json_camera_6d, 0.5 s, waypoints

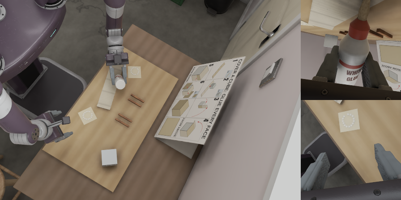R -332 92 982, 16 -3 99, 50 86 -6, 80. L -137 -81 1139, 9 99 14, 97 -11 19, 41. Base. Camera 1136, 16 -32 -93
{"right": {"position": [-0.332, 0.092, 0.982], "rotation": [0.849, -0.504, -0.157, 0.502, 0.863, -0.058], "gripper": 0.080}, "left": {"position": [-0.137, -0.081, 1.139], "rotation": [-0.207, -0.123, 0.970, 0.975, -0.113, 0.194], "gripper": 0.041}, "base": [0.000, 0.000, 0.000]}

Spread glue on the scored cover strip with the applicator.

{"right": {"position": [-0.332, 0.092, 0.982], "rotation": [0.849, -0.504, -0.158, 0.502, 0.863, -0.057], "gripper": 0.080}, "left": {"position": [-0.166, -0.091, 1.140], "rotation": [-0.209, -0.118, 0.971, 0.974, -0.112, 0.196], "gripper": 0.031}, "base": [0.000, 0.000, 0.000]}
